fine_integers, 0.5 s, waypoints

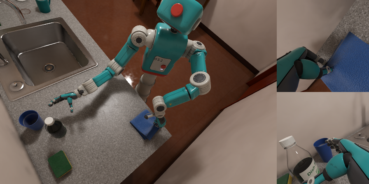R 413 -432 129, 96 -11 -27, -10 -99 6, 63, tips 10 -17 77, 14 79 77, 3 79 78, -9 79 75, -18 75 63. L 385 33 65, -10 -10 -99, -69 -71 14, 0, tips 10 -22 83, 12 -31 82, 4 -29 42, -6 -27 38, -14 -27 34. Camera 643 -200 787, -52 14 -85, -11 97 22
41279,-43230,12905,24133,-603,18312,6340,988,-1688,7655,1388,7859,7705,255,7903,7790,-855,7944,7503,-1833,7497,6295,38544,3312,6535,27927,-11279,-808,0,990,-2157,8314,1153,-3099,8201,400,-2887,4237,-633,-2704,3787,-1397,-2663,3418

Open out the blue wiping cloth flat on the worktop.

41391,-43289,12932,24109,-590,18314,6302,984,-1684,7657,1393,7854,7706,251,7905,7785,-863,7872,7482,-1895,7665,6107,38686,3324,6546,27924,-11266,-822,0,1171,-4531,7265,1550,-1166,7015,400,-2989,4154,-636,-2733,3764,-1397,-2770,3412
